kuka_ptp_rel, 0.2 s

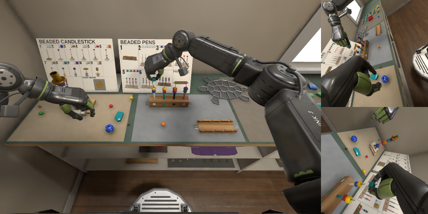R joints 87 16 -82 66 103 -57 -63, 599 34 187, 37 6 -93, -17 98 -1, 3, tips 15 34 125, 16 60 126, 7 44 68, -10 41 61, -22 41 55. L joints 26 61 -7 116 96 -90 -33, 383 281 179, 0 0 -100, -35 94 0, 14, tips 15 -27 124, 15 -67 126, 6 -44 74, -10 -40 66, -22 -39 60. Torso joints 408. Base. Head 0 50. Camera 100 3 571, 64 0 -77, 0 -100 0

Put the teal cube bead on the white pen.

R: PTP_REL {A1 0.32, A2 -0.25, A3 0.03, A4 -0.06, A5 0.01, A6 -0.17, A7 0.34}
R: GRIP(0.0)
L: PTP_REL {A1 1.46, A2 0.18, A3 -0.24, A4 -0.12, A5 0.72, A6 -0.73, A7 0.65}
L: GRIP(13.0)
SET_torso({t1 -7.4})
